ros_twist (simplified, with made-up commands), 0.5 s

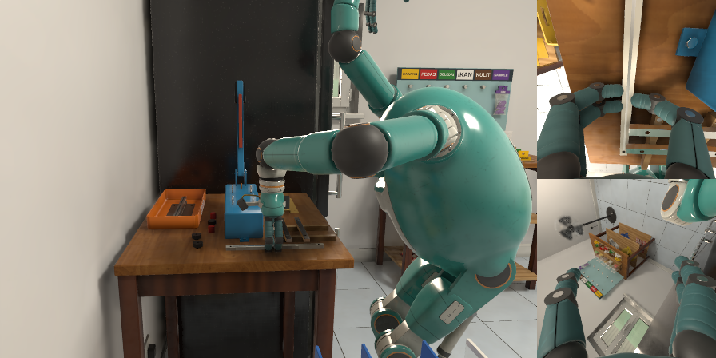R 120 -243 624, -49 -50 -71, 70 26 -66, 126, tips 0 -75 146, 12 74 147, -12 74 147. L 428 280 -1, -1 1 -100, 23 -97 -1, 9, tips 0 14 128, 12 -12 130, -12 -12 130. Base. Camera 307 1211 381, 13 -97 -21, -99 -14 1

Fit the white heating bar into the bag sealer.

right_twist: {linear: {x: 0.000, y: 0.000, z: 0.000}, angular: {x: 0.00, y: 0.00, z: 0.00}}
right_gripper: {position: 0.126}
right_thumb: {thumb_x: 0.000, thumb_y: 0.000, thumb_z: 0.000}
right_index: {index_x: 0.000, index_y: 0.000, index_z: 0.000}
right_middle: {middle_x: 0.000, middle_y: 0.000, middle_z: 0.000}
left_twist: {linear: {x: -0.008, y: 0.030, z: 0.044}, angular: {x: 0.00, y: 0.00, z: 0.00}}
left_gripper: {position: 0.000}
left_thumb: {thumb_x: 0.000, thumb_y: 0.000, thumb_z: 0.000}
left_index: {index_x: 0.000, index_y: 0.000, index_z: 0.000}
left_middle: {middle_x: 0.000, middle_y: 0.000, middle_z: 0.000}
cmd_vel: {linear: {x: 0.000, y: 0.000}, angular: {z: 0.000}}
